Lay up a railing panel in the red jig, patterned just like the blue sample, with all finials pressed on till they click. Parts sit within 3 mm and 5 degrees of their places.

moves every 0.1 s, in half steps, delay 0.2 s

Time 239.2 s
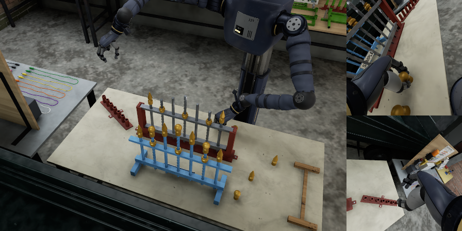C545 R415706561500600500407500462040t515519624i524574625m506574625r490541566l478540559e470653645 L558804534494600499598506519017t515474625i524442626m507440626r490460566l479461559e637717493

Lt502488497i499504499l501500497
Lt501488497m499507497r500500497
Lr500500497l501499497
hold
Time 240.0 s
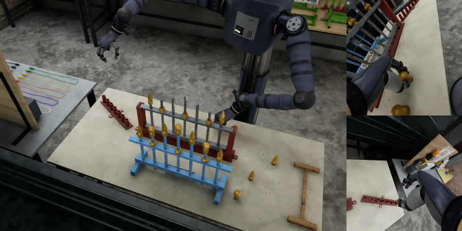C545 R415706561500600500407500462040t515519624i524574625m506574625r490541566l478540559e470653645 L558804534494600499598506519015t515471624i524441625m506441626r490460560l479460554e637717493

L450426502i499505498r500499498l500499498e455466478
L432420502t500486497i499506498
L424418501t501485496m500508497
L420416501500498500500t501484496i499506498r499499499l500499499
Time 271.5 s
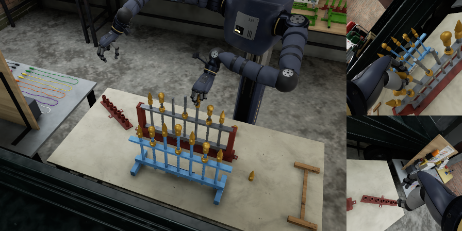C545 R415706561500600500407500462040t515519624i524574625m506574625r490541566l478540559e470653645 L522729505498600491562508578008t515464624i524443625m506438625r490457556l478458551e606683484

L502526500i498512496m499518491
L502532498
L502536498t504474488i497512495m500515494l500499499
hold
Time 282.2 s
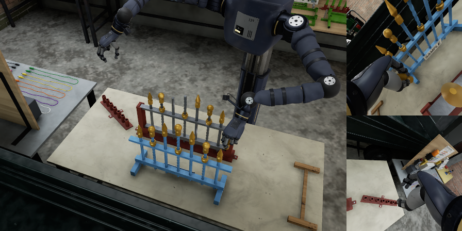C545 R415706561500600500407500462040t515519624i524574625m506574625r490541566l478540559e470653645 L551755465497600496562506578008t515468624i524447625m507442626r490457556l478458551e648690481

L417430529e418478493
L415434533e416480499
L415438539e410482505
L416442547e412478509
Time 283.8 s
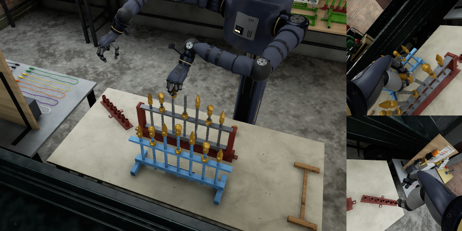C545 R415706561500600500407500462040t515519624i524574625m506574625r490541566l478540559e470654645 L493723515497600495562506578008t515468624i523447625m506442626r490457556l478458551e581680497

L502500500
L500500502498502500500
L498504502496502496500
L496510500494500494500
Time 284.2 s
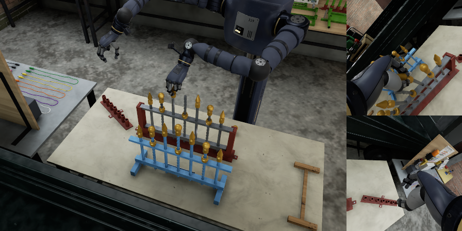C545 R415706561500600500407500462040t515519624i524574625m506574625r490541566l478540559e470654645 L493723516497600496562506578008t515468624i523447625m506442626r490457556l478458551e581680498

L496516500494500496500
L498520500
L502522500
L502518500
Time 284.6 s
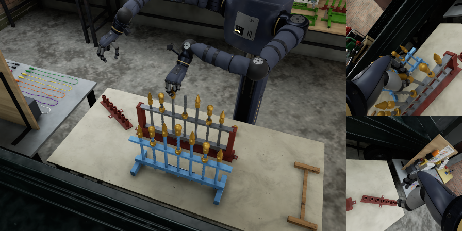C545 R415706561500600500407500462040t515519624i524574625m506574625r490541566l478540559e470654645 L492726516499600491563507577008t515468624i523447625m506442626r490457556l478458551e579681499

L502512500
hold
hold
L500506500t501489497i500503499m499511494
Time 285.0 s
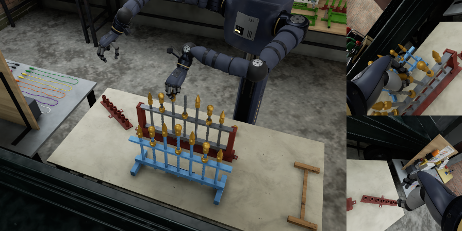C545 R415706561500600500407500462040t515519624i524574625m506574625r490541566l478540559e470654645 L492729516499600491563507577008t515468624i523447625m506442626r490457556l478458551e579682499

L500512500t502482494i499506498m499514492
L502518500t502479492i499507497m499515491
L502524500t503476491i498508497m500517491
L500530498t503474489i498509496m500519489
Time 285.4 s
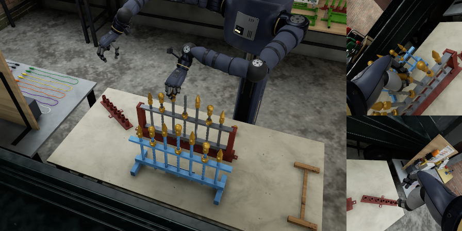C545 R415706561500600500407500462040t515519624i524574625m506574625r490541566l478540559e470654645 L492729516499600491563508577008t515468624i523447625m505442626r490457556l478458551e579683499

L500534498t503474490i497510496
Lt503473488i496513494m497517491
hold
hold
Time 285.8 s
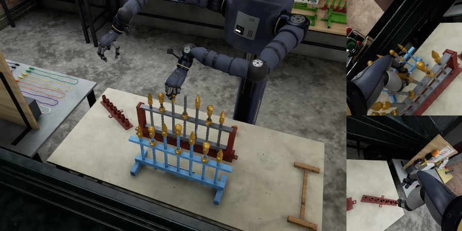C545 R416706561500600500407500462040t515519624i524574625m506574625r490541566l478540559e470654645 L492730516498600491563509577006t514466623i524448625m506441626r490457556l478458551e579683500

hold
L504520496t506475490i499511494m502516492
L504508498t506478492i499510495m502515493
L504500498t505480493i499510496m502515494e500490498
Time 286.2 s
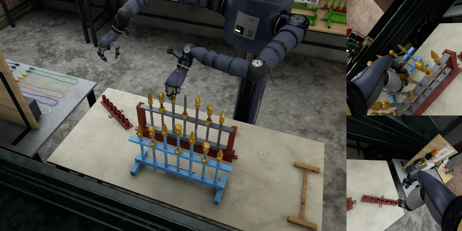C545 R415706562500600500407500462040t515519624i524574625m506574625r490541566l478540559e470654645 L491730516497600490563509577006t511465623i522448625m503441626r490457556l478458551e579683500

L502492500t504481494i498509497m500514494
L500490500t503482494i498508497
L500492502t502484495i498507497m499513494
Lt502483494
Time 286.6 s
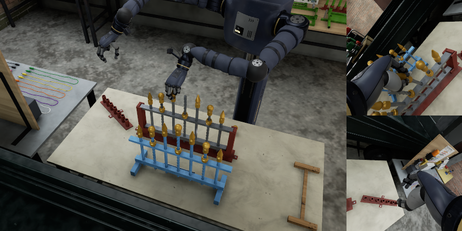C545 R415706561500600500407500462040t515519624i524574625m506574625r490541566l478540559e470654645 L492730516499600491563507577006t514465623i524448625m506440627r490457556l478458551e579682499

hold
hold
L500500504i498506497
L500504506
hold
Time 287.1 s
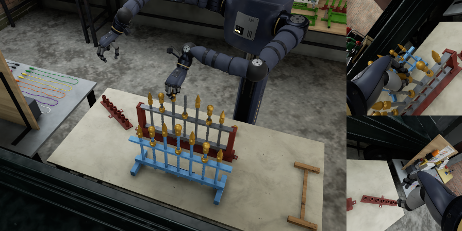C545 R415706561500600500407500462040t515519624i524574625m506574625r490541566l478540559e470653645 L492729516499600491563507577006t514466624i524449625m505441627r490457556l478458551e579682499

Lt502486495i499505498m501511494
Lt502489496i499504498m501510495
hold
Li499503499
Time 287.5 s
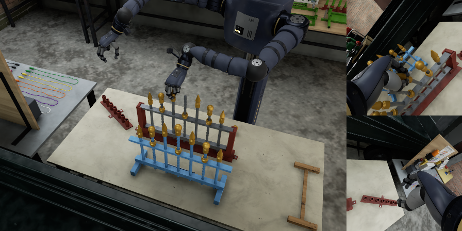C545 R415706561500600500407500462040t515519624i524574625m506574625r490541566l478540559e470653645 L492730517499600491563507577006t514466624i523448625m505440627r490457556l478458551e579682500

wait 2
Lt501493498i499502499m500507497
Lt500498500i500501500m500502500
Lt500501500i500499500m500499500
Lt500502500i500497500m500497500
Lt500504500i500496500m500496500
Lt500506500i501492500m500493500r500500501l500500501
Lt501510500i500485500m500490499r500500503l501502503
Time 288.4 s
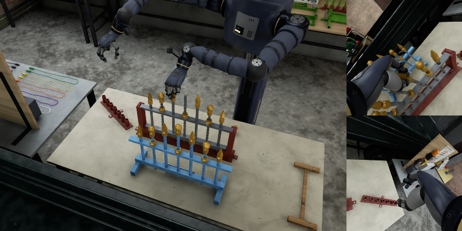C545 R415706561500600500407500462040t515519624i524574625m506574625r490541566l478540559e470653645 L492730517499600491563507577009t514467624i524447625m506439627r490457556l478458551e579682500

Lt501507500i500486500m500493498r500501503l501503504
Lm500496499r500502507l501502505
Lr500501504
Lr500500504l500500502
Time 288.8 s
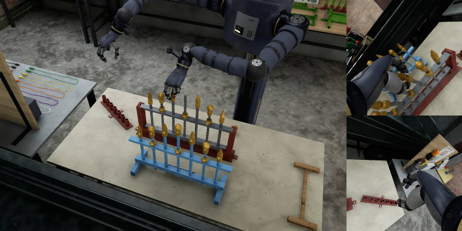C545 R415706561500600500407500462040t515519624i524574625m506574625r490541566l478540559e470653645 L492730517499600491563507577029t514476624i524433625m506430626r490458558l479460553e579682500

Lr500500502l500500502
Lr500500502
Lr500500502
Lr500500502l501500502
L500492500r500501501
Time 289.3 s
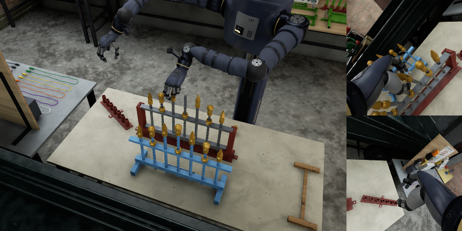C545 R415706561500600500407500462040t515519624i524574625m506574625r490541566l478540559e470653645 L492730517499600491563507577033t515477624i524430625m506429626r490459565l478461558e579682500

L500468500r500501501
L500444502
L502428502
L506426502t500505501i500495501m500496500
L520442507500506500500e510464488
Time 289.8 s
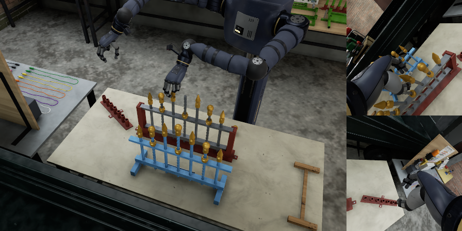C545 R415706561500600500407500462040t515519624i524574625m506574625r490541566l478540559e470653645 L492722517499600491563507577033t515477624i524430625m506429626r490460566l479461560e578678499

L541462517500514500500
L569482528502522500500
L589502535502528500500
L595530531502528500500
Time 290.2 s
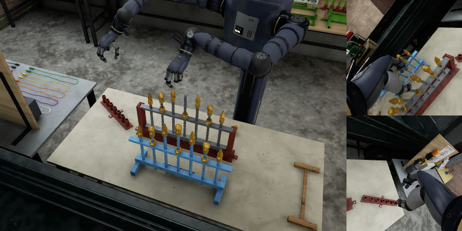C545 R415706561500600500407500462040t515519624i524574625m506574625r490541566l478540559e470654645 L498711520498600491568507573042t514482625i524425626m506425626r490460566l479461560e584673494

L589554525502522500500
L579574515502516498500e567540470
L570586510502514498500e563540478
L564590504502510500500
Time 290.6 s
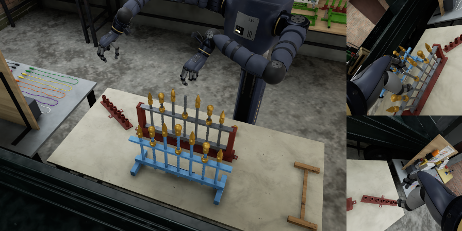C545 R415706561500600500407500462040t515519624i524574625m506574625r490541566l478540559e470653645 L517718526496600493580507559042t514482625i524425626m506425626r490460566l479461560e598680486

L562592502502508500500
L558594498502506500500
L554596496502504500500e558546498
L552598496500504500500e556542500
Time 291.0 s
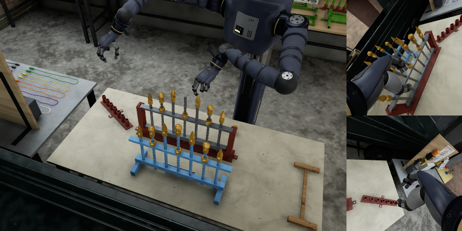C545 R415706561500600500407500462040t515519624i524574625m506574625r490541566l478540559e470653645 L529735526496600494584507554042t514482625i524425626m506425626r490460566l479461560e609688484

L554596498500504500500e558542504
L556594498502504500500e562540506
L560592498502506500500e564534508
L564590498500506500500e564532510
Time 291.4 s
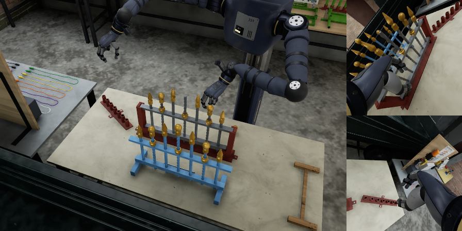C545 R415706561500600500407500462040t515519624i524574625m506574625r490541566l478540559e470653645 L541756525496600495586506551042t514482625i524425626m506425626r490460566l479461560e621698484

L570584500500506500500e566526512
L576578503502506502500e570520512
L582570505502508502500
L590558509502510500500
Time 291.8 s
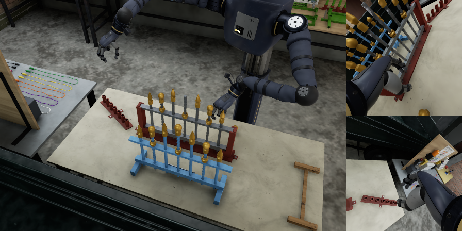C545 R415706561500600500407500462040t515519624i524574625m506574625r490541566l478540559e470653645 L554775525496600495588506547042t514482625i524425626m506425626r490460566l479461560e635705486

L588546511502510500500
L568540512502508500500
L544534507500506500500
L518518503
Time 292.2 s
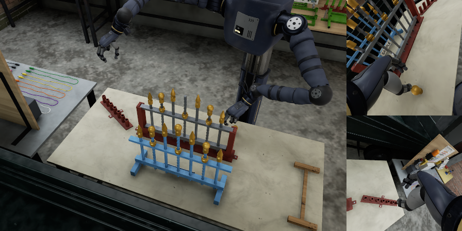C545 R415706561500600500407500462040t515519624i524574625m506574625r490541566l478540559e470654645 L573788527495600497591506541042t514482625i524425626m506425626r490460566l479461560e652706488

L504506500
hold
hold
L500518500e490506500
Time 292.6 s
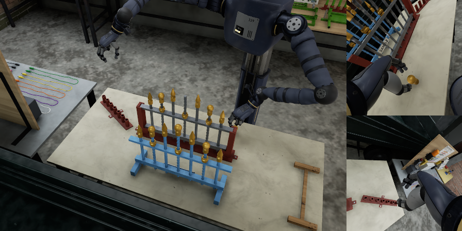C545 R415706561500600500407500462040t515519624i524574625m506574625r490541566l478540559e470654645 L578792528495600497592506539042t514482625i524425626m506425626r490460566l479461560e656707490

L498536500e484516505
L498546500e486522508
L498544500e488522510
L500536502e490518508
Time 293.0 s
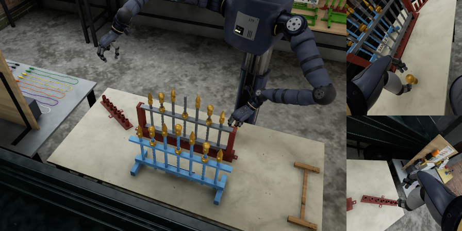C545 R415706561500600500407500462040t515519624i524574625m506574625r490541566l478540559e470653645 L578796527495600497592506539042t514482625i524425626m506425626r490460566l479461560e654708490

L500524500
L502514500
L502504500
hold
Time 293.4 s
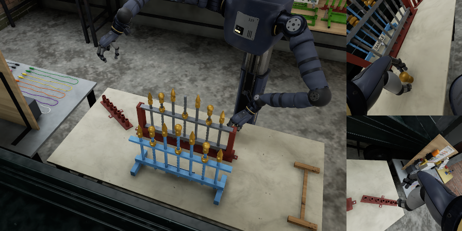C545 R415706561500600500407500462040t515519624i524574625m506574625r490541566l478540559e470653645 L578804528495600497592506539042t514482625i524425626m506425626r490460566l479461560e652712492

Lt501493500i500506500m500505500
Li500507500m500506500
Lt500493500
Lt500494500i500507500m500506500
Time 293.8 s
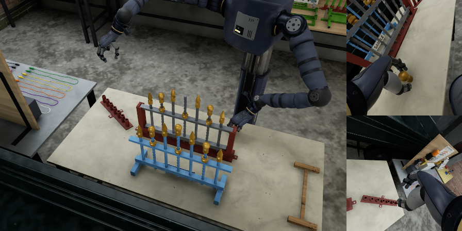C545 R415706561500600500407500462040t515519624i524574625m506574625r490541566l478540559e470653645 L578805528495600497592506539037t515479625i524427626m506427626r490460566l479461560e652712492

Lt500495500i500507500m500506500
Lt500495500i500507500m500506500
Lt500495500i500507500m500506500
Lt500494500i500507500m500506500
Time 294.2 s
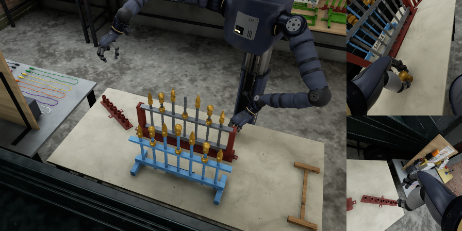C545 R415706561500600500407500462040t515519624i524574625m506574625r490541566l478540559e470653645 L578805528495600497592506539022t515472625i524436626m506434626r490460566l479461560e652712492

Lt500499499i499502499m500506499
Lt500496499i499503499m500501499
Lt501490497i499506498m500503498r500500499l500500499
Lt501484496i499509498m500504498r500500497l500500497
